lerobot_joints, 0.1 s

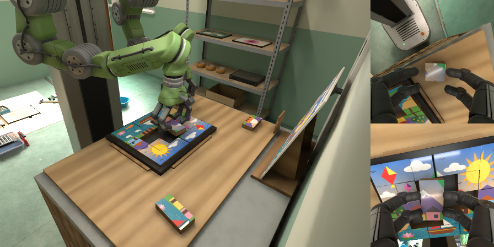R joints -23 -21 90 40 124 142 -114, 459 -38 907, 0 0 -100, -15 -99 0, 38, tips 18 -27 130, 18 26 130, -18 26 130, -18 -27 130. L joints -9 -55 81 92 70 -159 -40, 333 155 894, 0 -1 -100, 48 88 -1, 48, tips 18 32 130, 18 -32 130, -18 -32 130, -18 32 130. Torso joints 685. Base. Camera 858 -512 1323, -49 68 -55, 79 61 5
{"right_j1.pos": -22.9, "right_j2.pos": -20.5, "right_j3.pos": 90.0, "right_j4.pos": 40.4, "right_j5.pos": 124.2, "right_j6.pos": 142.1, "right_j7.pos": -114.2, "right_grip.pos": 30, "right_thumb_x.pos": 18.4, "right_thumb_y.pos": -27.3, "right_thumb_z.pos": 130.5, "right_index_x.pos": 18.4, "right_index_y.pos": 26.4, "right_index_z.pos": 130.0, "right_middle_x.pos": -18.4, "right_middle_y.pos": 26.3, "right_middle_z.pos": 130.1, "right_ring_x.pos": -18.4, "right_ring_y.pos": -26.7, "right_ring_z.pos": 130.1, "left_j1.pos": -9.1, "left_j2.pos": -55.4, "left_j3.pos": 80.8, "left_j4.pos": 91.7, "left_j5.pos": 70.1, "left_j6.pos": -158.9, "left_j7.pos": -39.7, "left_grip.pos": 38, "left_thumb_x.pos": 18.4, "left_thumb_y.pos": 31.8, "left_thumb_z.pos": 130.2, "left_index_x.pos": 18.4, "left_index_y.pos": -32.0, "left_index_z.pos": 130.0, "left_middle_x.pos": -18.4, "left_middle_y.pos": -31.8, "left_middle_z.pos": 130.1, "left_ring_x.pos": -18.4, "left_ring_y.pos": 32.0, "left_ring_z.pos": 130.3, "t1.pos": 685.3, "forward.pos": 0.0, "left.pos": 0.0, "turn_left.pos": 0.0}

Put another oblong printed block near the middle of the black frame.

{"right_j1.pos": -24.1, "right_j2.pos": -19.6, "right_j3.pos": 87.8, "right_j4.pos": 42.6, "right_j5.pos": 122.7, "right_j6.pos": 144.1, "right_j7.pos": -122.6, "right_grip.pos": 18, "right_thumb_x.pos": 18.4, "right_thumb_y.pos": -22.3, "right_thumb_z.pos": 128.4, "right_index_x.pos": 18.4, "right_index_y.pos": 18.4, "right_index_z.pos": 127.0, "right_middle_x.pos": -18.4, "right_middle_y.pos": 18.3, "right_middle_z.pos": 127.1, "right_ring_x.pos": -18.4, "right_ring_y.pos": -18.7, "right_ring_z.pos": 127.1, "left_j1.pos": -7.9, "left_j2.pos": -57.3, "left_j3.pos": 82.1, "left_j4.pos": 91.2, "left_j5.pos": 66.9, "left_j6.pos": -155.9, "left_j7.pos": -44.9, "left_grip.pos": 38, "left_thumb_x.pos": 18.4, "left_thumb_y.pos": 31.8, "left_thumb_z.pos": 130.2, "left_index_x.pos": 18.4, "left_index_y.pos": -32.1, "left_index_z.pos": 130.0, "left_middle_x.pos": -18.4, "left_middle_y.pos": -31.9, "left_middle_z.pos": 130.1, "left_ring_x.pos": -18.4, "left_ring_y.pos": 32.1, "left_ring_z.pos": 130.3, "t1.pos": 682.5, "forward.pos": 0.1, "left.pos": 0.0, "turn_left.pos": 0.0}
